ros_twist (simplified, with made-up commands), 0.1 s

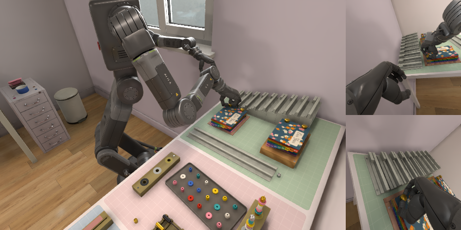R 450 -177 38, 5 -1 -100, 92 -38 5, 7, tips 18 32 106, 18 62 107, 6 45 62, -10 43 55, -22 42 51. L 432 56 113, -6 -37 -93, -80 58 -18, 31, tips 15 -24 124, 21 -70 125, 4 -69 125, -12 -70 122, -28 -72 109. Base. Camera -50 -902 644, 20 77 -60, 95 -30 -7

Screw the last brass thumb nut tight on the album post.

right_twist: {linear: {x: -0.004, y: 0.002, z: 0.000}, angular: {x: 0.00, y: 0.00, z: -1.96}}
right_gripper: {position: 0.000}
right_thumb: {thumb_x: 0.000, thumb_y: 0.000, thumb_z: 0.000}
right_index: {index_x: 0.000, index_y: 0.000, index_z: 0.000}
right_middle: {middle_x: 0.000, middle_y: 0.000, middle_z: 0.000}
right_ring: {ring_x: 0.000, ring_y: 0.000, ring_z: 0.000}
right_little: {little_x: 0.000, little_y: 0.000, little_z: 0.000}
left_twist: {linear: {x: 0.001, y: 0.005, z: -0.001}, angular: {x: 0.00, y: 0.00, z: 0.00}}
left_gripper: {position: 0.031}
left_thumb: {thumb_x: 0.000, thumb_y: 0.000, thumb_z: 0.000}
left_index: {index_x: 0.000, index_y: 0.000, index_z: 0.000}
left_middle: {middle_x: 0.000, middle_y: 0.000, middle_z: 0.000}
left_ring: {ring_x: 0.000, ring_y: 0.000, ring_z: 0.000}
left_little: {little_x: 0.000, little_y: 0.000, little_z: 0.000}
cmd_vel: {linear: {x: 0.000, y: 0.000}, angular: {z: 0.00}}
